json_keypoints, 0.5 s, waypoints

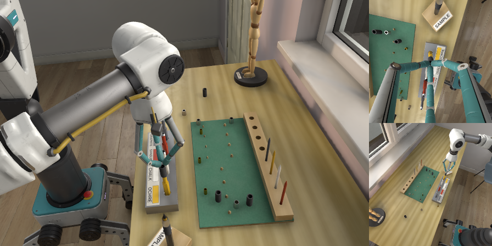R 459 -375 902, 0 0 -100, -92 39 0, 4, tips 0 -9 199, 7 4 199, -7 4 199. Base. Camera 499 -843 1411, 4 76 -65, 99 -12 -8
{"arm": {"points": [459.5, -374.6, 1022.3, 470.1, -379.5, 902.3, 448.5, -370.2, 902.3], "thumb": [0.0, -8.6, 199.4], "index": [7.4, 3.7, 199.2], "middle": [-6.7, 3.5, 199.4]}, "base": [0.0, 0.0, 0.000]}

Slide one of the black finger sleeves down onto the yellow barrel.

{"arm": {"points": [458.9, -374.4, 999.5, 470.6, -378.8, 879.6, 448.5, -369.6, 879.5], "index": [7.6, 4.0, 199.3], "middle": [-7.0, 3.8, 199.5]}}
